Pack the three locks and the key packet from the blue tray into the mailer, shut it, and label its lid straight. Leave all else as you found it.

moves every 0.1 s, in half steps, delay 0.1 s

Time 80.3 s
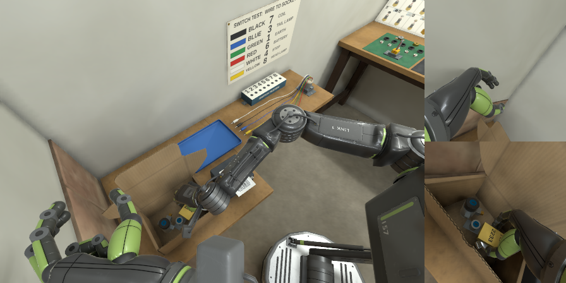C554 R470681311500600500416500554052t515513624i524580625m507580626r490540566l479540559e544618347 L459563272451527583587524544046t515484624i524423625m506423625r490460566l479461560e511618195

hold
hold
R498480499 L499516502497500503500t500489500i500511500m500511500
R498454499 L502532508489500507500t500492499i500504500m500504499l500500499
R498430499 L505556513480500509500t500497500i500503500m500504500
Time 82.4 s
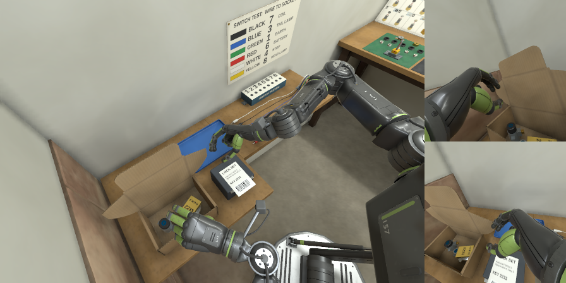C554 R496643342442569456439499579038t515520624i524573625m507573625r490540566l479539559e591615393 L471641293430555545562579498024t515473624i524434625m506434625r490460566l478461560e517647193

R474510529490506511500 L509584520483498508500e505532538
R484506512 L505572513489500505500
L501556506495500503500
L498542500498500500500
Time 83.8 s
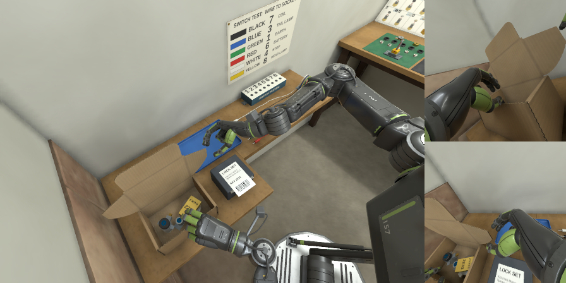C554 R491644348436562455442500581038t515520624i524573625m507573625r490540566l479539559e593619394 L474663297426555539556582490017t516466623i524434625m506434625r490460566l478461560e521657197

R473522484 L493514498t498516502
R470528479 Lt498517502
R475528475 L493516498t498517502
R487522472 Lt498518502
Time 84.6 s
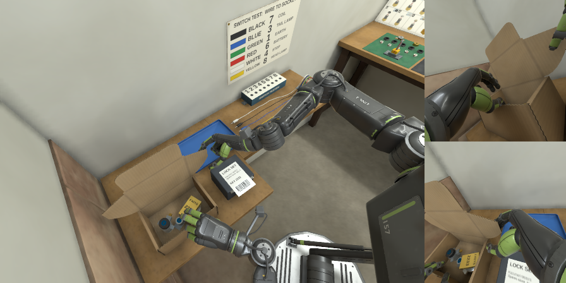C554 R487651339436562455442500582038t515520624i524574626m507574625r490540566l479539559e585622390 L474663297426555539556582490021t516470624i524434625m506434625r490460566l478461560e521657197

R510502458 Lt497520501e497502513
R506502451 Lt497520502
R497502445 Lt497521502
R487504446i500497499 Lt497521502
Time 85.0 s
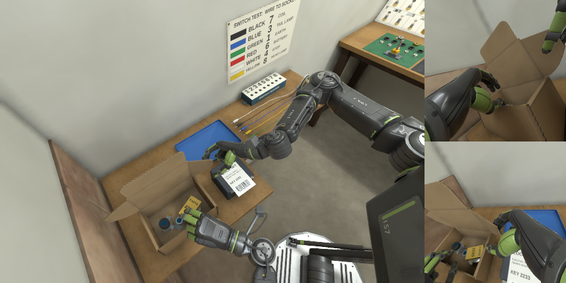C554 R490651331436562455443500582039t515520624i524576626m507574625r490540566l479539559e581622388 L474662297426555539556582490022t515471624i524434625m506434625r490460566l478461560e521656197

R477502448i500496499
R469500450
R460502456500502500500i501496500 Lt498521501
R456502465500508500500i501496500e472498480
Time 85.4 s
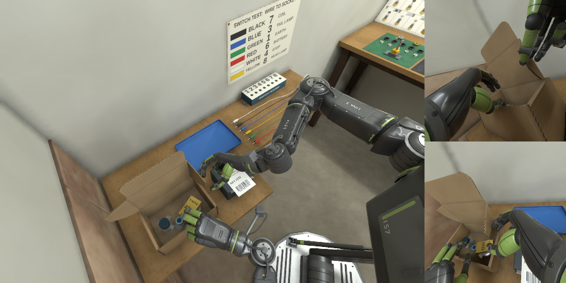C554 R487651320436562455442500582039t515520624i523574625m507574625r490540566l479539559e571624382 L474662297426555539556582490023t515471624i524434625m506434625r490460566l478461560e521656197

R456502474500510500500e474492480 Lt498522501
R458502481500512500500 Lt497522501
R469504489500510500500i500501500
R483504496i500502500
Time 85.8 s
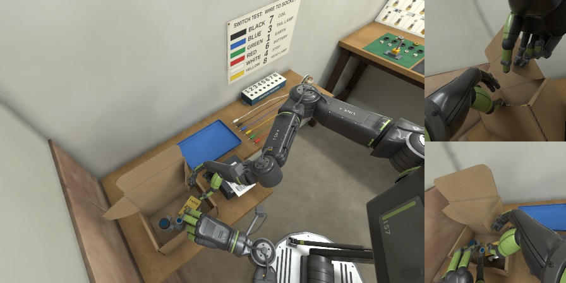C554 R479651314433562460449500586036t515520624i524570625m507574625r490540566l479539559e562624374 L474662297426555539556582490023t516472624i524434625m506434625r490460566l478461560e521656197

R505504503500498500500i500503501
R525504510500494500500i500503501
R535504518500492500500i500503501 Lt497523501
R532504523500492498500i500503500 L495520497t497529500i500494500m500494500
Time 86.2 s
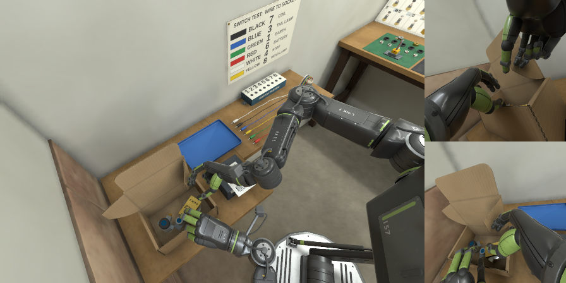C554 R480651315432562459448500586037t515520624i524572625m507574625r490540566l479539559e563624375 L474662297426555539556582490023t515472624i524434625m506434625r490460566l478461560e521656197

R518504514 L492504494t497536498i500489500m500489500
R500504502502498500500t500499500i500504500m500501500 L485484489499500496500t497538497
R495506497509500502500 L464464488498502490500t498534496
R495510497516500504500t500497500i500505500m500503500 L442446490496502484500t499523496e474448504
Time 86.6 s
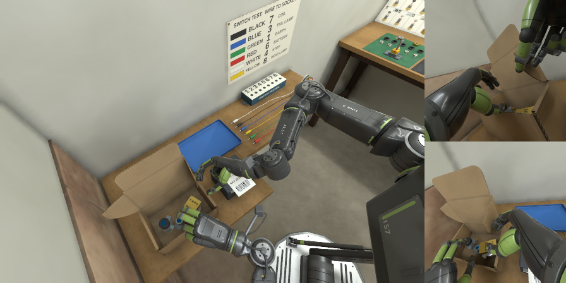C554 R486651319434562457445500584039t515520624i524574625m507574625r490540566l479539559e568624380 L472659296427556539557582490049t515488625i524424625m506424625r490460566l478461560e520655196

R497516497522500507500 L426430491495502481500t500510497e467430508
R498520499529502509500t500496500i501505500m500504500e502500501 L419424495496504476500t501485502e468424514
R498522499531502509500i501504500e500500498 L413432499498506476500t501477503e472426521
R496522499529502509500t500496500i501505500m500503500e500502500 L412440501498506476500t500478502
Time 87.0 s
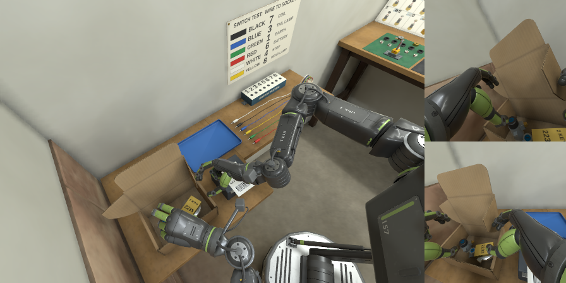C554 R485653319431564466446486583045t515518624i524578625m507576625r490540566l479539559e566625378 L460648295435565538566574487072t514510621i524423625m506423625r490460566l478461560e514641196

R496524499529502507500i500504500m500502500 L407456506496504476500t501487500
R496522501529502507500t500497500i500503500m500502500 L404472511496504476500t500494500
R496520501522502507500 L405490515497504478500
R496516499516500504500 L409500516497504480500
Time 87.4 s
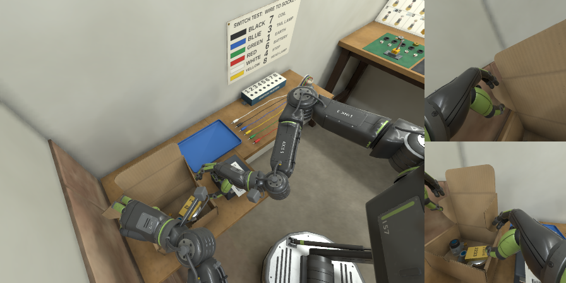C554 R485657319427565482449464578053t515514624i524583625m507580625r490540566l479539559e563626374 L441636296449577539578560483047t515485624i524423625m506423625r490460566l478461560e510628203

R498514499509500502500 L431504513499502486500
R498516499i499499500 L456504507500500492500
R497518497 L478504501499500496500
R497518497i500498500 L490504500
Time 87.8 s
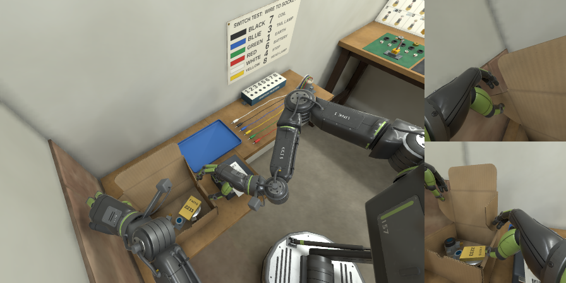C554 R485661320424564489450455574055t515512624i524584625m507581625r490540566l479539559e562628373 L425636299461584539585548481046t515484624i524423625m506423625r490460566l478461560e509622215

R495516497i500498500 L494504499
Ri500497500
Rt497496500
Rt496495500
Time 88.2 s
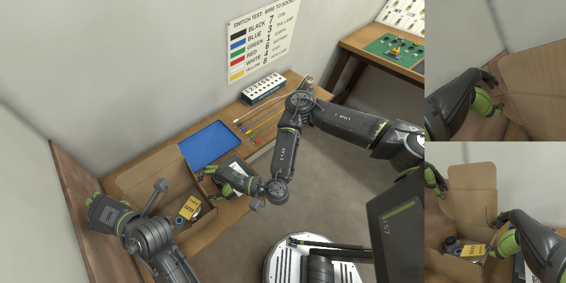C554 R486662320424564488450455574051t517516624i523582625m507581625r490540566l479539559e562629373 L424636299461584538585548481046t515484624i524423625m506423625r490460566l478461560e509622216

R494512499t496494501
Rt495493501i501499500
L494504501
Rt494492500
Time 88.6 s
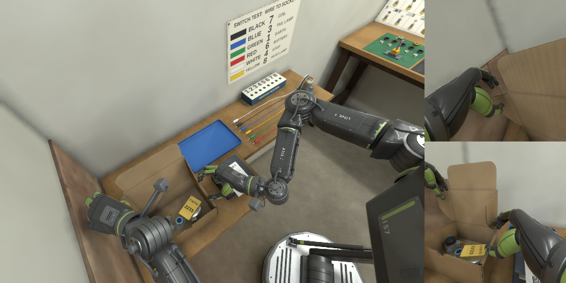C554 R486662320424564488450455574050t518516624i523581625m507581625r490540566l479539559e562629373 L424636299461584538585548481046t515484624i524423625m506423625r490460566l478461560e509622216

hold
Rt493491500 L494504499
Rt493490500
Rt492490500i500500501
R495512497 L492510500
R495508497t492489499 L489518499
R495506497t492489499i500501500 L489528499
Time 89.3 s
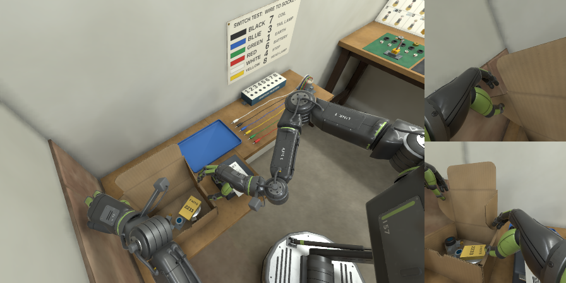C554 R485662320424564488451455574050t517515625i524580626m507581625r490540566l479539559e562629373 L424636299461584538585548481046t515484624i524423625m506423625r490460566l478461560e509622217

Rt492489499i501502499 L491538498
Rt493489499 L496542499e501510498
L496534499
Ri500502500 L496524499
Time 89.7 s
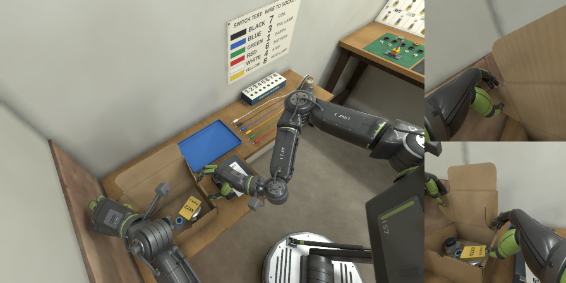C554 R485661320424564488451455574052t515513624i524580625m507581625r490540566l479539559e562629373 L423643299461584538585548481046t515484624i524423625m506423625r490460566l478461560e509625217

L496518499
Rt494489499 L497512497503494495500t500497500i500502500m500501500
L499504494510482489500t501493499i499504499m500503499r500499498l501500499
L501500494513472486500t500498500i500502500m500501500r499500500l501500500
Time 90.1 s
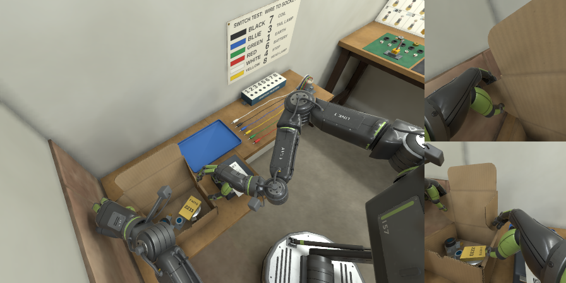C554 R485661320424564489451455574053t514513624i524582625m507581625r490540566l479539559e562629373 L423647299462584538586547483045t515483624i524423625m506423625r490460566l478461560e510627216

L501498496516470488500t500501500i500499500r500500501
L501500496516470488500t500502501i500499501m500501501r500500501
L499502494515470486500t500501500
L499500494515470486500i500501500
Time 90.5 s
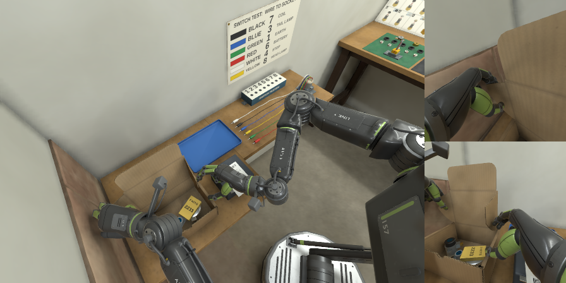C554 R485661320424564489451455574054t514513624i524582625m507581625r490540566l479539559e562629373 L424646298461583539592540507042t515481624i524424625m506424625r490460566l479461560e510628219

L501500494515470486500
Rt495489499 L501500494517470486500
L500502492517470486500
L502502491515470486500e502484526
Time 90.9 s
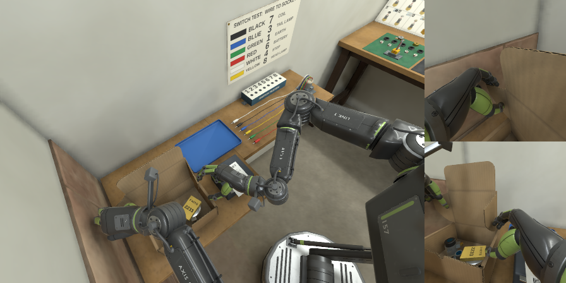C554 R485661320424564489451455574054t515512624i524582625m507581625r490540566l479539559e562629373 L425645297460582541590527533041t515481624i524425625m506425626r490460566l479461560e510628224

Rt499498500i500499500m500499500r500500499 L502500493515470486500m500501499
Rt500505500i500496500m500497499r500500497l500500498 L502500493518470487500t501497500i500501500m500502499
Rt501509500i500494500m500495499 L504500491520470489500t501493500i500503500m500504499r500500498l500500498
Ri500496500m500497500r500500497l500500497 L503502489520474489500t502485498i499507499m499508499r500500497
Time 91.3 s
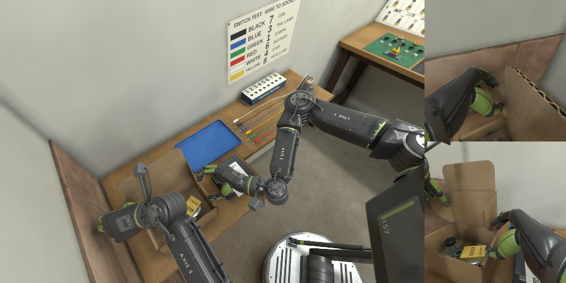C554 R485661320424564488451455574051t516514624i524581625m507580625r490540565l479540559e562629373 L427644296459581542582513555041t514482624i524426625m507425625r490460566l479461560e511626228

Rt499503500i500499500m499500500r500500497 L503502489518476489500t503476494i499511498m499512497r500500497l500500497
Rt499493500i500505500m500505501r500500502l500500502 L503504487515482494500t505470490i499514496m499515495r500500497
Rr500500502l500499503 L505506488511492501500t505478492i499509498m499511496r500500497l501500498
Rt499492500i500505500 L505510486507498504500t505483493i499505498m499510496r500500497l501499498
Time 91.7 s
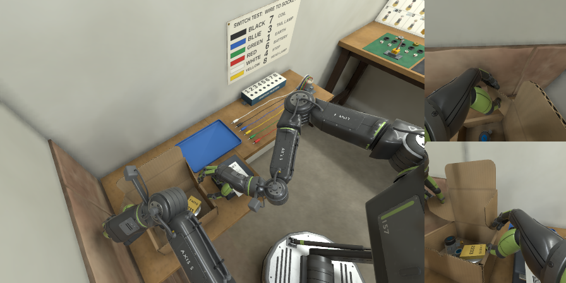C554 R485662320424564489450455574044t516519624i523578625m506578625r490540563l479540557e562629373 L429644294456577545572500570016t513466621i523437623m507432624r490460562l479461557e511627229

Rt499493500i501503500r500500502l500500501 L507512486508498506500t505484495i499506499m499515496r500500497l501499498
L509514485510498508500t505484494i500507499m499516495l500500498
Rt498493501r500500501 L513516486510500508500t505481493i500507499m499517495r500499497l500500498
Rt498493501 L516516490510502508500t505480491i500507498m499518493l500500498
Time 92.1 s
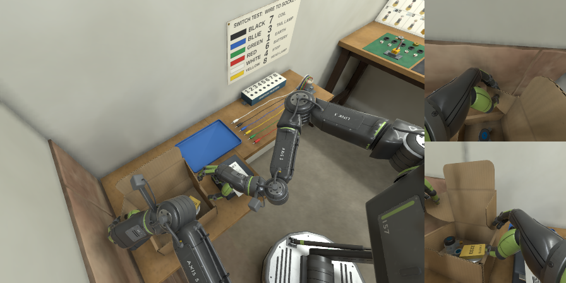C554 R485662320424564489450455574051t516516624i524582625m507581625r490540566l478539559e562629373 L431644291451572550571499570004t513459620i522445621m506436624r490460559l479460554e511632222

Rt497492501 L517516494508502506500t505480491i499507498l500499498
Ri500500501 L518514498508504506500t504479491i499508497m499517493r499499499e502514481
Rt497491500 L521512503508504506500l500499499
L524512506505504505500t503478490i498510496r499499499l500499499
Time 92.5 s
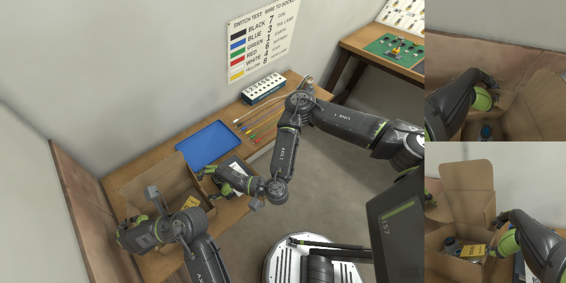C554 R485661320424564489451455574052t516515625i524582625m507581625r490540566l478539559e562629373 L436646290448565555572499569000t515457620i523447622m507440623r490459557l479459552e511637215

Rt497490500 L526512512t503478489i498511496m498515494r500498499
L520510514502502501500t502477489i497512495
Rt496490499i501500499 L509510510i497514494m499512495
Rt496489499
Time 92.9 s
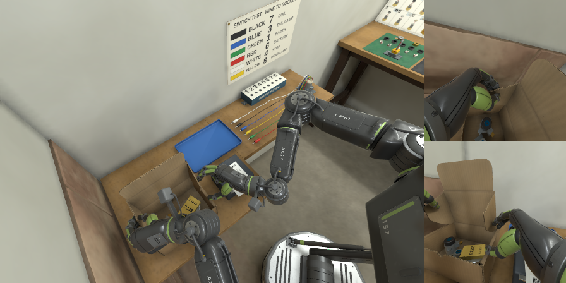C554 R485661320424564488451455574052t516514625i523582626m507581625r490540566l478539559e562629373 L441646292446561558573500568000t516457621i523446623m505444623r490457556l478458551e512639213

hold
Lt501476487m501510496
R499504494t496487499i500503500m500502500 L501512504502500500500
R501496489501502498500t495487499i500504500 L506516501507500504500
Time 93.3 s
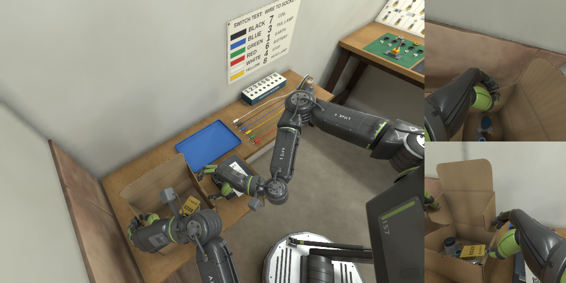C554 R485661320424564488451455574054t516513624i524581625m507582625r490540566l478539559e562629373 L441646292446561558573499568000t515457622i522446623m506445623r490457556l478458551e512640213

R504492484t495488499m500502500e503490505 L511522495513502509500
R504494484e503486505 L512528491520502514500t500476487i498515493m498509496
R505496486t501502500i500498500m500498499e509494510 L512532489522502515500
R505496486t503515501i500493500m500494499r500501498l501500498e508500508 L510534489522504515500
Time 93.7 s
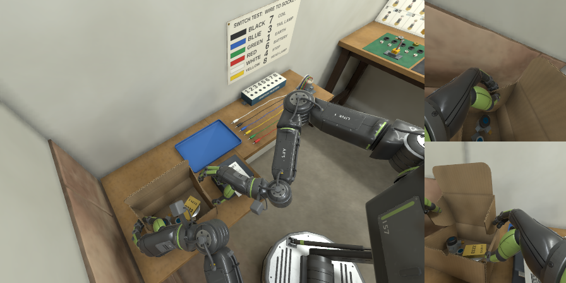C554 R487659318425565489451455575068t512502623i524585625m507584625r490540566l478539559e560627372 L444649290441549564573498569000t515457622i520445623m506445623r490457556l478458551e514645208

R503496487t504525499i499489499m499490498r500500497l501500497e508500508 L508534492520504516500
R503498489t503524498i499490499r500500497e508498508 L509532494518502514500
R505494497t500494500i501506500m500506501r500500502l500500502e514494517 L505526497513502509500t500476488i501516493
R513484509i501511501r500500502l500500502e523486525
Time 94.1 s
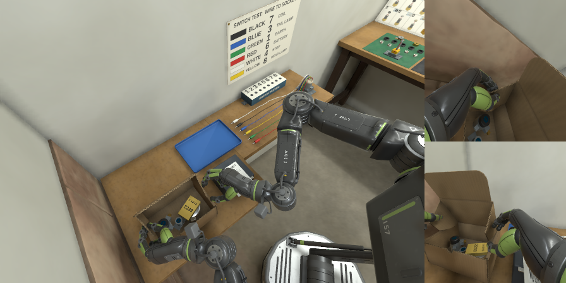C554 R489658315425565489451455575033t516526623i522574624m506574623r490540563l479539557e559627371 L446653287437532570573496568000t514457621i520445623m505445623r490457556l478458551e518653201

R506464525497500495500t499489501i502508501m501505501r500500502e537472542 L499510506502502500500
R487440538492496485500i501500500r500500501l500500501e547450548
R470424545489494480500i500497500m500498500e554438551 Le499502511
R460416547488494476500i499497500e552436543
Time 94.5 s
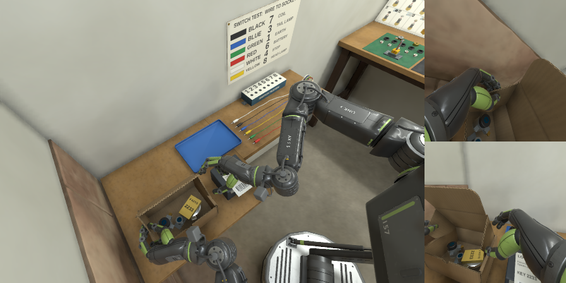C554 R489648322429569486447461575054t515513624i524583625m507581625r490540566l479539559e564621376 L446653288436530571573495568000t515458622i526447623m506445624r490457556l478458551e519654201

R453412543487492474500
R450420533486492477500i500499500 Lt498476487i494514493m500508497
R448430521486494477500
R443444504488494478500
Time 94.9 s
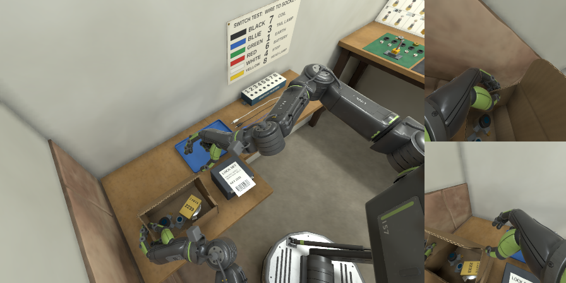C554 R479630330444579475437480575052t515513624i524580625m506580625r490540566l479539560e569609380 L446653288437530571574495568000t514457622i525446624m506444624r490457556l478458551e519655201

R438456484489494480500 Li496516492
R434470467489494480500e468470463
R431484447489494482500e458474448 L499508502
R428494431492496483500e453484435
